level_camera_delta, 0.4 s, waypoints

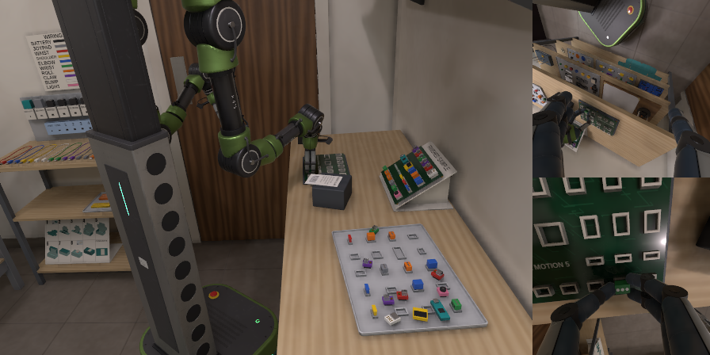R 109 640 1350, -5 100 -4, -8 -5 -100, 13, tips 0 -15 144, 12 15 146, -12 15 146. L -220 492 1570, 36 88 -31, -6 36 93, 126, tips 0 75 145, 12 -74 147, -12 -74 147. Base. Camera 679, -4 44 90, 99 10 0

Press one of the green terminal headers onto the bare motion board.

R500489500500500500507t500496500i500503500m500504500 L500500500 B500500500
